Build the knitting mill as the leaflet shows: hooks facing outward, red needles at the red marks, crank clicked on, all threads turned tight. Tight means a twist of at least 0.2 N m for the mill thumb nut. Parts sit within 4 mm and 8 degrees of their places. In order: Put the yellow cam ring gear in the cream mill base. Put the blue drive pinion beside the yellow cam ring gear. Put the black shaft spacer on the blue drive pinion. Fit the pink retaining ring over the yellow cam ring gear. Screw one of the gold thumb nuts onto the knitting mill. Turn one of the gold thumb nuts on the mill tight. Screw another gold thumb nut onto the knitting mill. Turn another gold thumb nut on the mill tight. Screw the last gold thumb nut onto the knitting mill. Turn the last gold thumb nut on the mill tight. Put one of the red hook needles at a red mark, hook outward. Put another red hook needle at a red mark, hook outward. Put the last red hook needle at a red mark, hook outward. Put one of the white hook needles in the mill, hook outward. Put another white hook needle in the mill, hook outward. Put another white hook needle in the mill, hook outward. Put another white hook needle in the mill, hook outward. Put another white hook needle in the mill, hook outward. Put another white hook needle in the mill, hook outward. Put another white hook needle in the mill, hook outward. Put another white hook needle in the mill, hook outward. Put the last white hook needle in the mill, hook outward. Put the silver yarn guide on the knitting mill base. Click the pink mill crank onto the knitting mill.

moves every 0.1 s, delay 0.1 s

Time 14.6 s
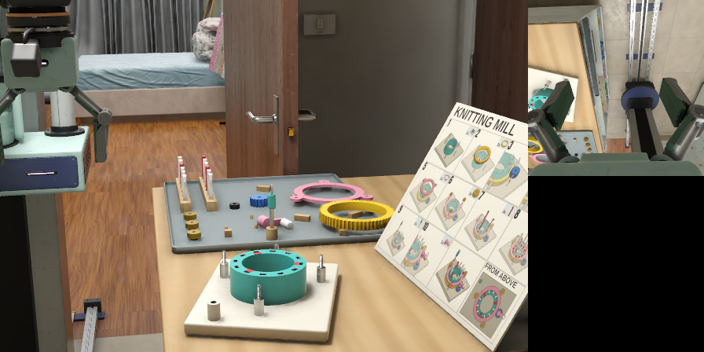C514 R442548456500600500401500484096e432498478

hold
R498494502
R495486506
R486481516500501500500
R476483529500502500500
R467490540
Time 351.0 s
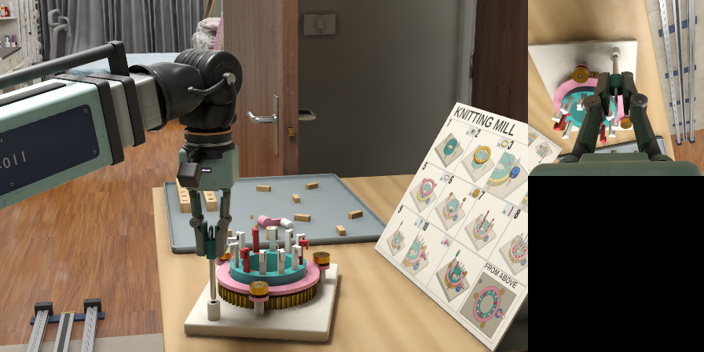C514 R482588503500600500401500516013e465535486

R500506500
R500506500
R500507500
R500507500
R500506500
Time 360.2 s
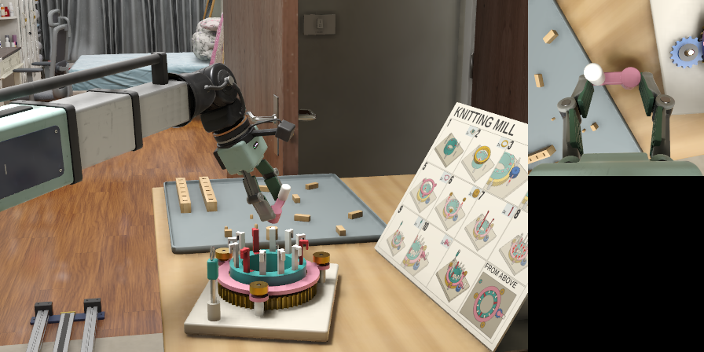C514 R503594572546588512469529409054e465545543

R499496476483494486500
R499497477482494486500
R499500479482495487500
R499503481483496489500
R499512484488497493500
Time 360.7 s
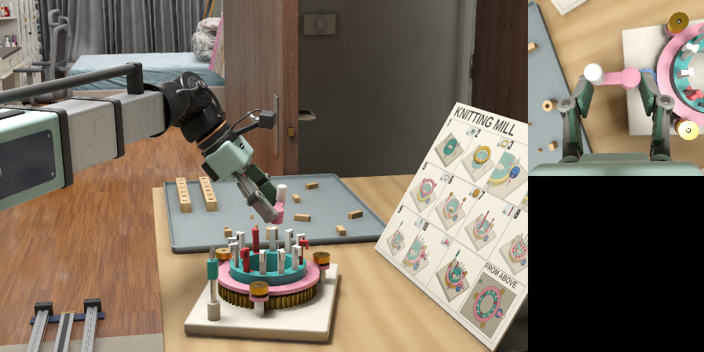C514 R503592562564577496482510402054e456549541

R499519487
R499517491498500499500
hold
R500503499
hold
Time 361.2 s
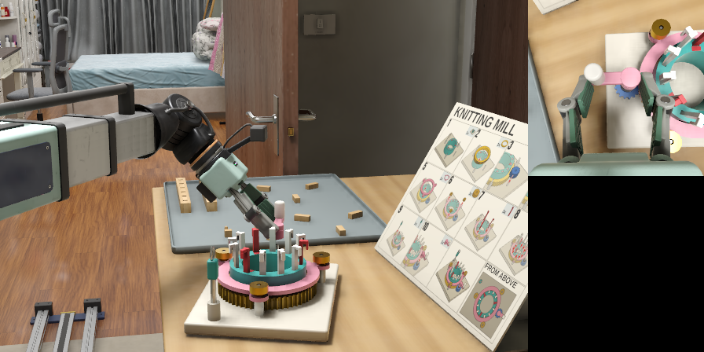C514 R503597556569572489485500401054e453556540

hold
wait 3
R500502500
R500504500
R500505500501499501500
R500506500
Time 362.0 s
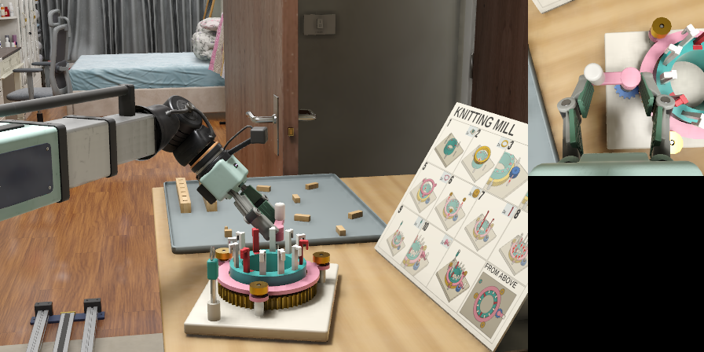C514 R503598556569572489484500401054e453557540

R500506499
R500506499
R500506500
R500505500
R500506500
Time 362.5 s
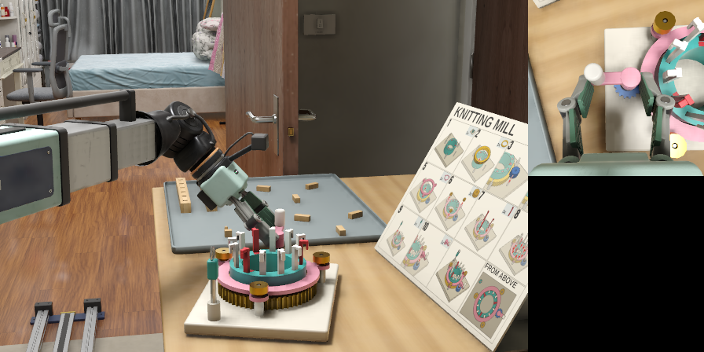C514 R503601556568573491485501401054e453558539

R500505500
R500504500
hold
hold
hold
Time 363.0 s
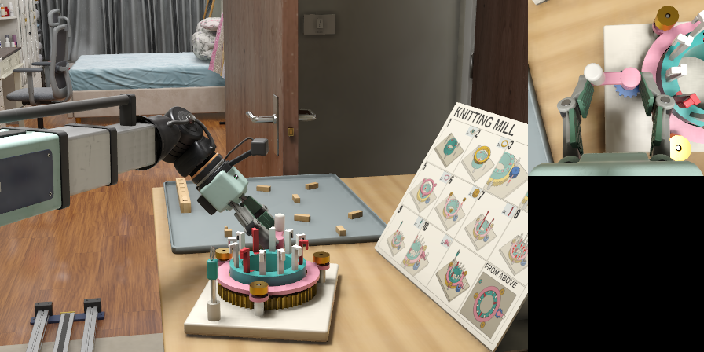C514 R503603556568573491485501401054e453560539

R500502500
R500504500
R500506500
R500508500500500501500
R501510500
R501511500
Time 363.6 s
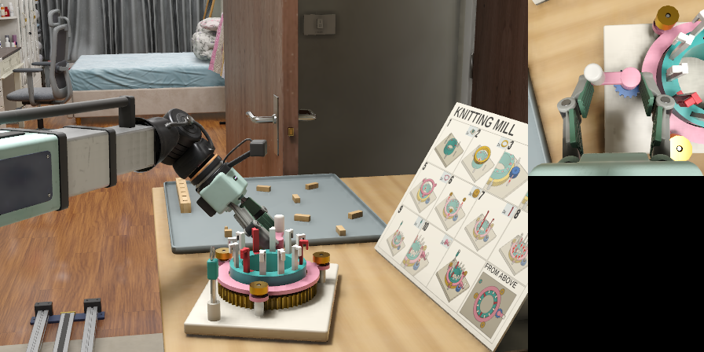C514 R503603556569572490485500401054e453561540

R501512500
hold
hold
R501507499
R501504499
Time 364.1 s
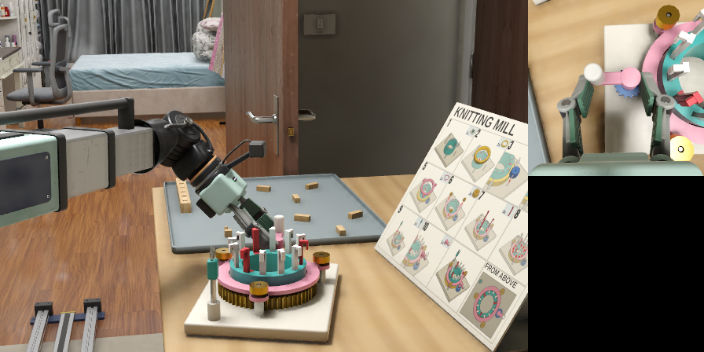C514 R503604557570571490485501401054e453562540

R501501499
R501498499
hold
hold
hold
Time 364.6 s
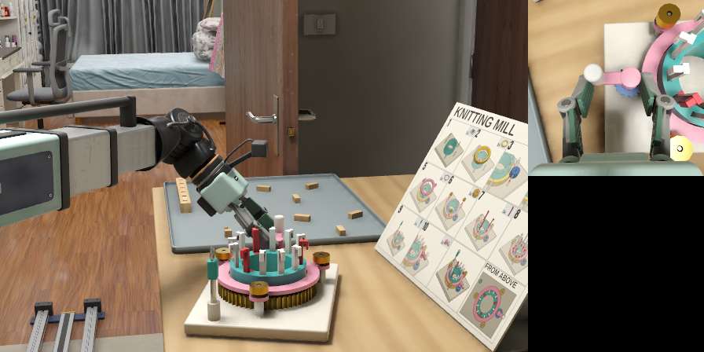C514 R503603557568573491486501401054e453560539

R500500500
hold
hold
hold
R500500500500500500510
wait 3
R500495500
R500484500
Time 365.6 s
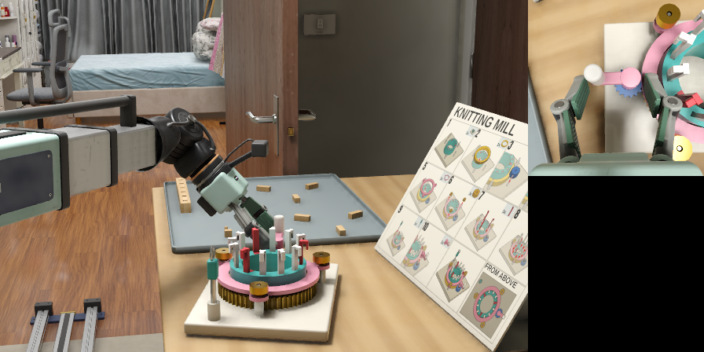C514 R503603557568573491486501401064e453560539

R501469500
R501454500
R500444498
R497441495500501501500
R493445491500500504500
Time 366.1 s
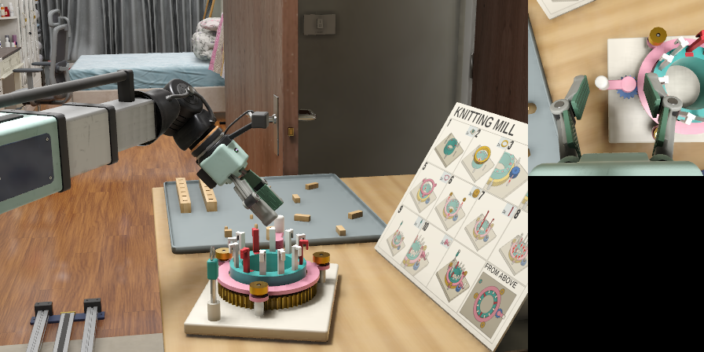C514 R503589557568573491486501401064e454548539

R489456487501500511500
R486467482503500518500
R483475478503500522500
R482480478503500521500
R484483480502500518500
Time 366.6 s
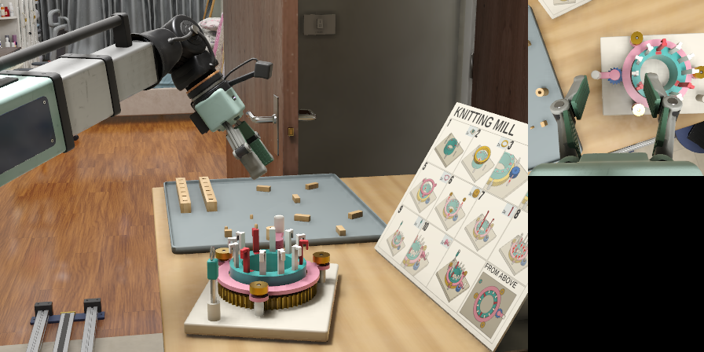C514 R498571550553584493485501401064e456527533

R488488485502500514500
R493493491
hold
R499500500
hold
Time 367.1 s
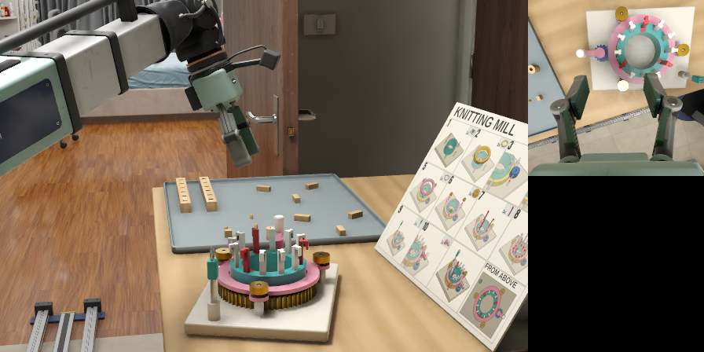C514 R493566544537593495485501401064e460519526

hold
hold
hold
hold
hold
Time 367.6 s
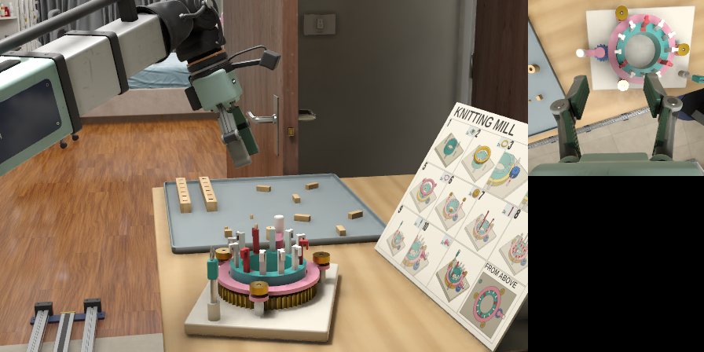C514 R493566545537593495485500401064e460519526

hold
hold
hold
hold
hold
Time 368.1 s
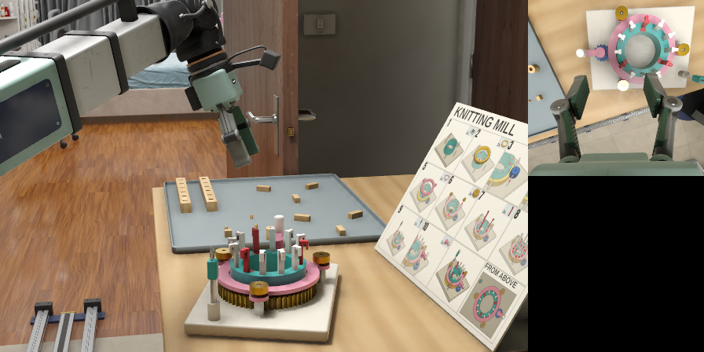C514 R493566545537593495485500401064e460519526

done
